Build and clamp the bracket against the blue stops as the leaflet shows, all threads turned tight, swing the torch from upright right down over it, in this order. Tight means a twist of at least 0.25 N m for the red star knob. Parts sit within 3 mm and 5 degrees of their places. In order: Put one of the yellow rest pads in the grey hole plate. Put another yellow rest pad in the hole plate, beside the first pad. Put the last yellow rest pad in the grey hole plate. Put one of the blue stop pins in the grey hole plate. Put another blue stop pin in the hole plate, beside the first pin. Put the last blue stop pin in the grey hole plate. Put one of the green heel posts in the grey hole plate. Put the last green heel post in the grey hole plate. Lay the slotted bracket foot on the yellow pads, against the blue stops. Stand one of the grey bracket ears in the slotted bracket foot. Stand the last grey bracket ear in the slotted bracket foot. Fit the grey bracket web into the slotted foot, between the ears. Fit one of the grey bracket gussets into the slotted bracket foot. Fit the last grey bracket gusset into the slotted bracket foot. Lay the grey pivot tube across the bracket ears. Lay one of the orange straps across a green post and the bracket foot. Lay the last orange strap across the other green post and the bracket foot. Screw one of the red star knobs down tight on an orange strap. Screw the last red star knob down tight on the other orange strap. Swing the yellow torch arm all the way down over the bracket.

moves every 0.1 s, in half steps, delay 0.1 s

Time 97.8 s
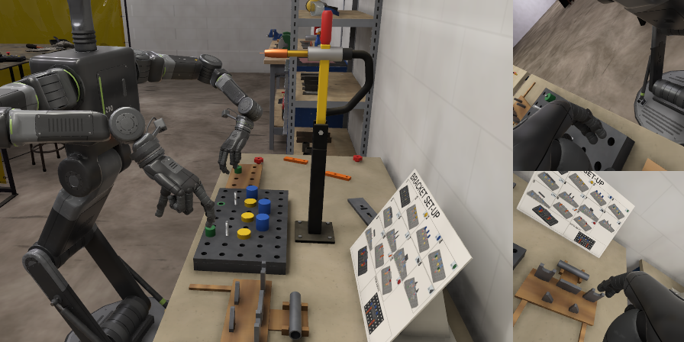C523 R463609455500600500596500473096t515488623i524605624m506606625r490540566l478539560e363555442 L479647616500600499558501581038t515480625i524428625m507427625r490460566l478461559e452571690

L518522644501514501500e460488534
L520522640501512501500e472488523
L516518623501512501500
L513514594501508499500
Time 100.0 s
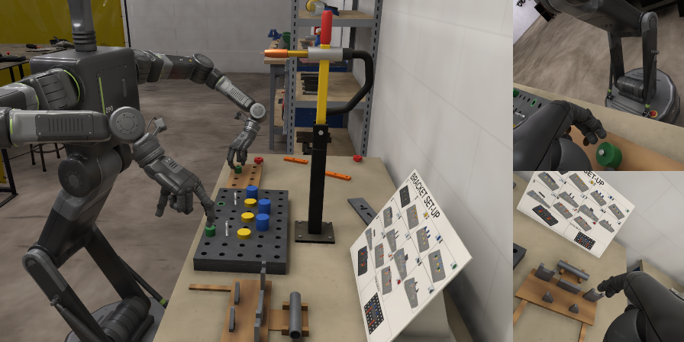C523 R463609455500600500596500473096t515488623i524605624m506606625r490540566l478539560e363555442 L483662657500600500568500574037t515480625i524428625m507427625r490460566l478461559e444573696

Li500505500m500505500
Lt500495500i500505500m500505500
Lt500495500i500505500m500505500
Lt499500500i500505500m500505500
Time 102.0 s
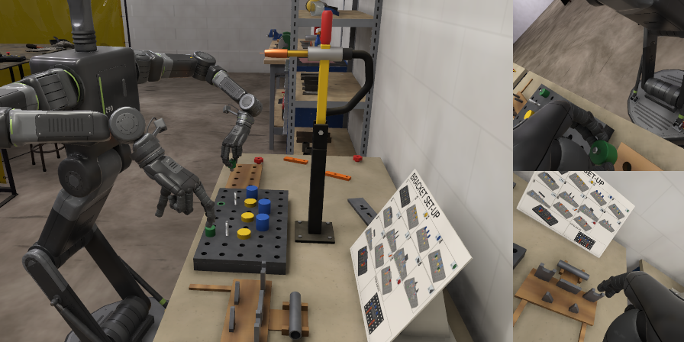C523 R463609455500600500596500473096t515488623i524605624m506606625r490540566l478539560e363555442 L478646623500600501555500584023t515473624i524435625m506435625r490458557l478459552e446569695

L476506365499478499500r500498499e555516442
L476504362499480499500e558516433
L476506365499480499500e557516428
L478504372499482499500e556514421
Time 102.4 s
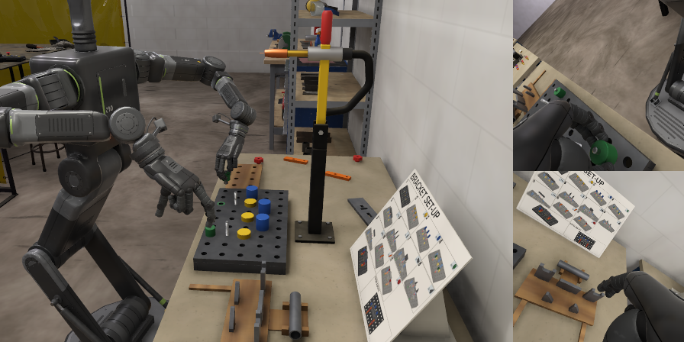C523 R463609455500600500596500473096t515488623i524605624m506606625r490540566l478539560e363555442 L474647594499600501542500591023t515473624i524435625m506435625r490457555l478458551e460573681

L481510389499482499500e547514424
L488520423499488499500
L495534462
L498528490
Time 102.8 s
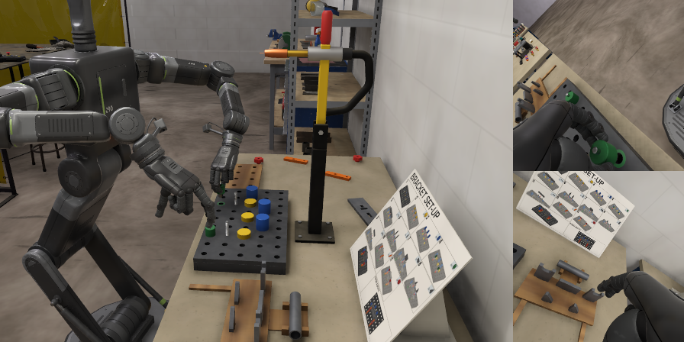C523 R463609454500600500596500473096t515488623i524605624m506606625r490540566l478539560e363555442 L472651577499600501534499594023t515473624i524435625m506435625r490457555l478458551e467576670

hold
hold
L499498504
hold
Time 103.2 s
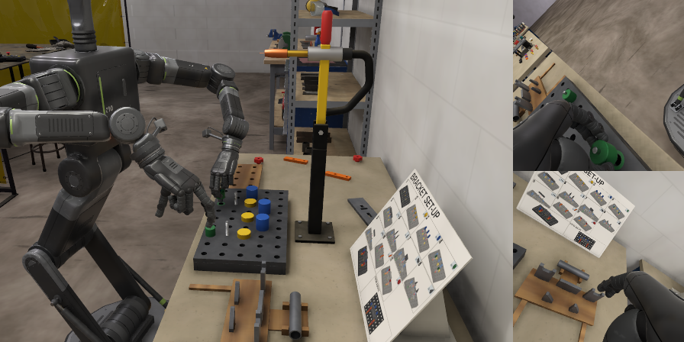C523 R463609454500600500596500473096t515488623i524605624m506606625r490540566l478539560e363555442 L472653577500600500534500594023t515473624i524435625m506435625r490457555l478458551e467577669

hold
hold
L499498504
hold
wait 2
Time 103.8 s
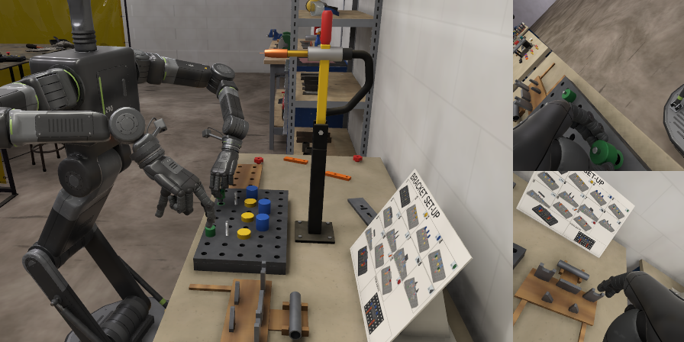C523 R463609454500600500596500473096t515488623i524605624m506606625r490540566l478539560e363555442 L472653578500600500534500594023t515473624i524435625m506435625r490457555l478458551e467577670

hold
L500498503
L502500504
L502504504
L500508503
L499510501
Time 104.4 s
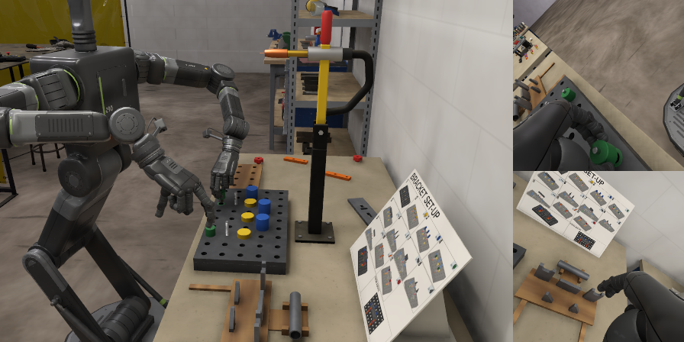C523 R463609454500600500596500473096t515488623i524605624m506606625r490540566l478539560e363555442 L472654578500600500534500594023t515473624i524435625m506435625r490457555l478458551e466578670

L499510501
L499510501
L499510501
L499510501
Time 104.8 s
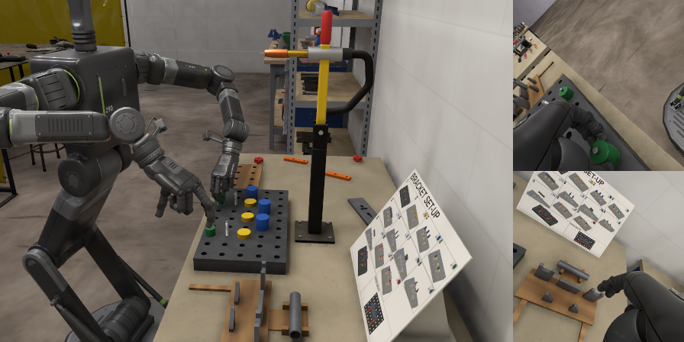C523 R463609454500600500596500473096t515488623i524605624m506606625r490540566l478539560e363555442 L472657578500600500534500594023t515473624i524435625m506435625r490457555l478458551e466579669

L500510503
L500510503
L499508501
L499504501
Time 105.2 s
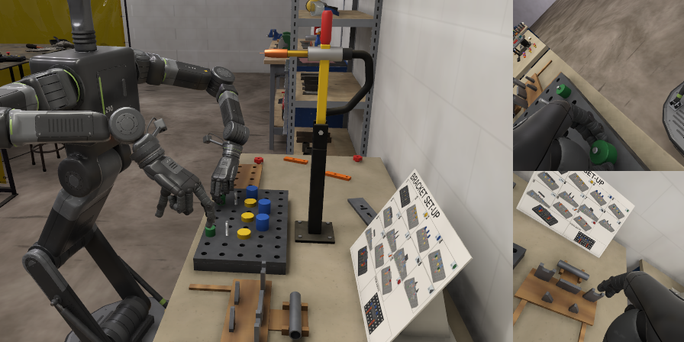C523 R463609454500600500596500473096t515488623i524605624m506606625r490540566l478539560e363555442 L472659578500600500534500594023t515473624i524435625m506435625r490457555l478458551e466581668

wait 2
L500500503t500490498i499505499m500504499
Lt500497499i500502499m500502499
Lt500501500i500499500m500499500
Lt500501500i500499500
Lt500502500i500498500m500498500
L499498501t500502500i500498500m500497500
Lt500506500i500494500m500494500r500501501l500501501
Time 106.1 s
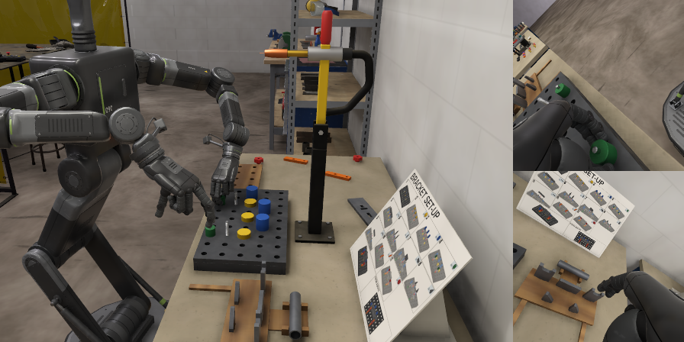C523 R463609454500600500596500473096t515488623i524605624m506606625r490540566l478539560e363555442 L472660578500600500534500594027t515475625i524432625m506433625r490457555l478458551e466581668

Lt500505500r500501502
Lt500503500r500502506l501502505
Li500499500r500501504l501501504
Lr500502507l501501506
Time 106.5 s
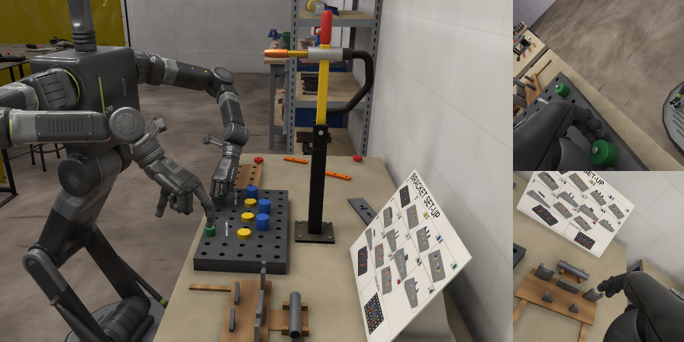C523 R463609454500600500596500473096t515488623i524605624m506606625r490540566l478539560e363555442 L472660578500600500534500594037t515479625i524427625m506427625r490458559l478460554e466581668

Lr500501505
Lr500501505l500501504
Lr500500502l500500502
Lr500500501l500500501
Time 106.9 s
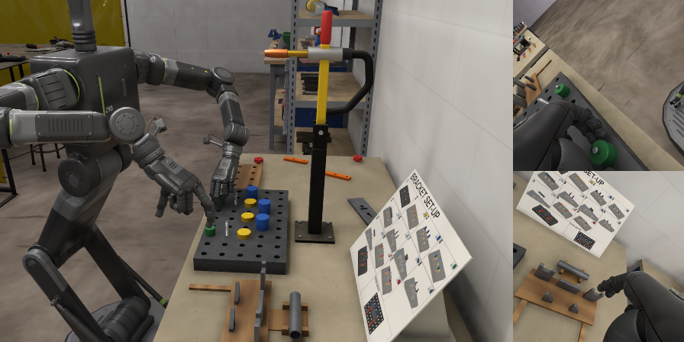C523 R463609454500600500596500473096t515488623i524605624m506606625r490540566l478539560e363555442 L472659578500600500534500594037t515479625i524427625m506427625r490460565l479461558e466581668

hold
L499496504
L499478504
L500452503500498500500
L507418510500492500500e498456526
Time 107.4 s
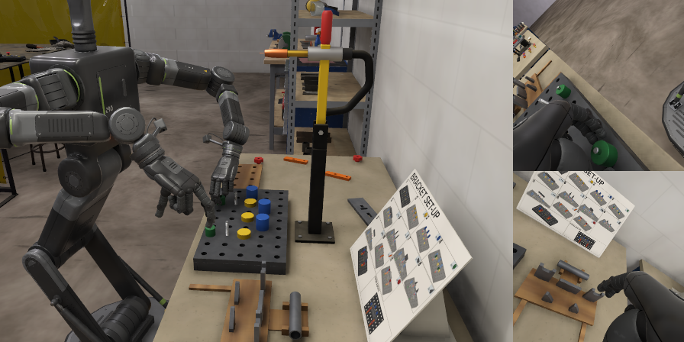C523 R463609454500600500596500473096t515488623i524605624m506606625r490540566l478539560e363555442 L472656578500600500534500594037t515479625i524427625m506427625r490460566l478461559e466579669

L515398522500484500500t500502500i500498500m500498500e490442543
L528398543500468500500t500508500i500492500m500492500e476438560
L540412560500454500500t500513500i500487500m500487500
L550436572499444501500t500513500i500487500m500487500
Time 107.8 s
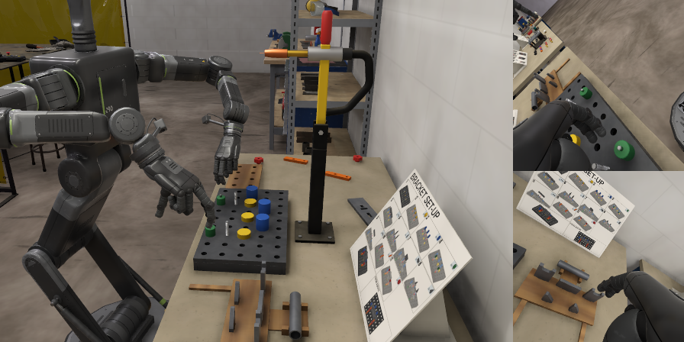C523 R463609454500600500596500473096t515488623i524605624m506606625r490540566l478539560e363555442 L476640583500600500520500598046t515483625i524423626m506423626r490460566l478461559e464571676

L553454575499442501500i500492500m500492500
L553470575500442500500
L553474572500442500500
L554480573500442500500
